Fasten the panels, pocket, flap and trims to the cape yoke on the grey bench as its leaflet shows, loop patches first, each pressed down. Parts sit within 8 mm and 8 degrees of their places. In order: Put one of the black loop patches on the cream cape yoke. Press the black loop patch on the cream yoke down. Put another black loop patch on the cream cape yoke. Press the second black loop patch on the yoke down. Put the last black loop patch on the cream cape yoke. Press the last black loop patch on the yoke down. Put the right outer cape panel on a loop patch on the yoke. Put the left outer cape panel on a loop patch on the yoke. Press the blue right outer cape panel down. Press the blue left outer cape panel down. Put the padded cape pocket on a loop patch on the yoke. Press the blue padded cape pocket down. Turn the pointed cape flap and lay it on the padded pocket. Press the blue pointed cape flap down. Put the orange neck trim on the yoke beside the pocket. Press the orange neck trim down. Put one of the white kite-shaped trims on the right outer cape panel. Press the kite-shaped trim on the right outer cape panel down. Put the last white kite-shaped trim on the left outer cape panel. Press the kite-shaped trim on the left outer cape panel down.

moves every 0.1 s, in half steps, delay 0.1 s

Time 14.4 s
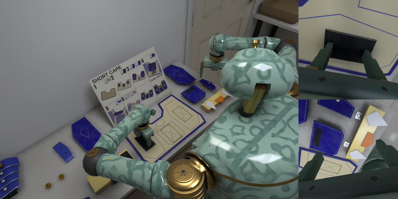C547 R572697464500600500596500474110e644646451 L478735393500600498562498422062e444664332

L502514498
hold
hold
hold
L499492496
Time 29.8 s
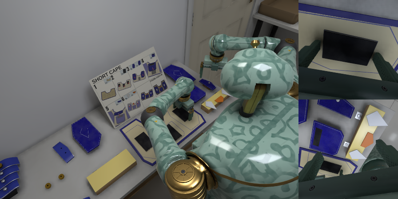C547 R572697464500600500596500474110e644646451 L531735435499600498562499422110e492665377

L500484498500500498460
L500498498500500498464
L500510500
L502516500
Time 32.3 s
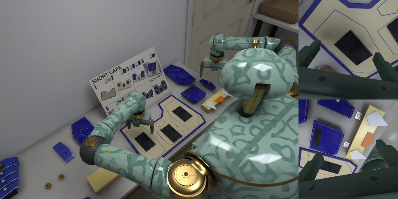C547 R572697464500600500596500474110e644646451 L472721399500600499597499475110e444652336

L398498436498472500500
L398498438500472500500
L395500442500472500500
L392500451500472502500
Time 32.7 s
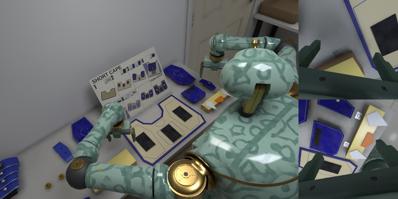C547 R572697464500600500596500474110e644646451 L449720385501600499600499496110e438651317

L390500463498472502500
L388500496498472500500
L393502526500470500500
L411510541500470502500
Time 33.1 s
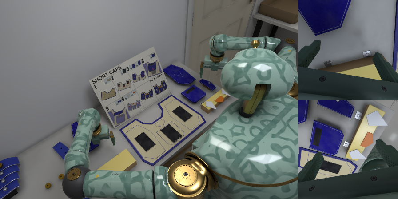C547 R572697464500600500596500474110e644646451 L424721381501600499598499518110e437651311

L433518540500474502500
L456516531500478502500
L473514520500482502500
L488508512
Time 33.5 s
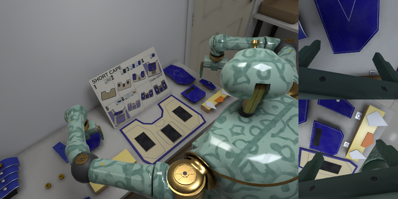C547 R572697464500600500596500474110e644646451 L411724388502600498593499536110e440654323

hold
L502498502500500502500
hold
hold
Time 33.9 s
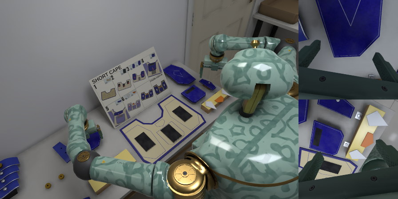C547 R572697464500600500596500474110e644646451 L410725389501600499592500539110e440654326

L500514500
L500528498
L502530498
L502522498
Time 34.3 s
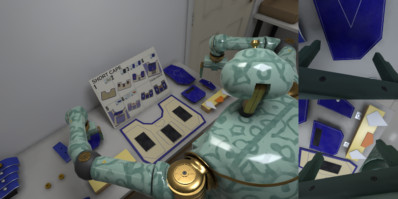C547 R572697464500600500596500474110e644646451 L410729389501600498592500539110e441656326

L502514500
L502508500
hold
L500500500500500500482
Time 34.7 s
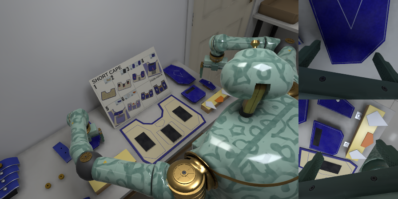C547 R572697464500600500596500474110e644646451 L410732389501600499592500539110e441658327

hold
hold
L500498500500500500492
L502496498
L508478497
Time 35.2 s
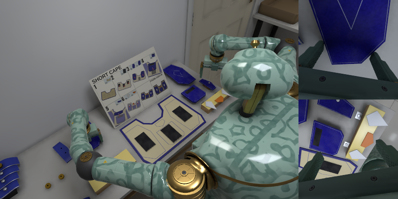C547 R572697464500600500596500474110e644646451 L410732389501600498592500539096e441658327

L515456492500500500504
L540448466e483462438
L564452436e481460408
L577470416
